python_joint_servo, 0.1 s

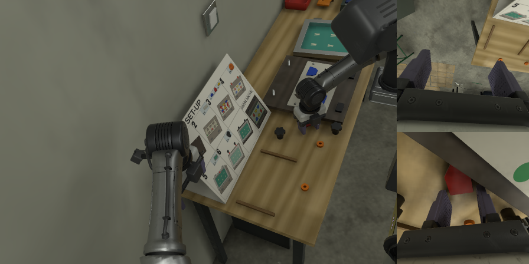R joints 52 71 -80 119 67 -74 94, 381 -358 16, 0 0 -100, -69 -72 0, 40. L joints 101 36 -83 99 101 -102 64, 521 160 341, 0 0 -100, 0 -100 0, 94. Torso joints 320. Base. Camera 169 467 1041, 43 -49 -75, -87 -46 -20
right.servo_j([0.911, 1.240, -1.388, 2.085, 1.161, -1.295, 1.647])
right.gripper.move(0.040)
left.servo_j([1.755, 0.634, -1.443, 1.720, 1.757, -1.780, 1.115])
left.gripper.move(0.094)
torso.move(0.320)
base.move(0.000, 0.000, 0.000)

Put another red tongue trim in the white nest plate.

right.gripper.move(0.027)
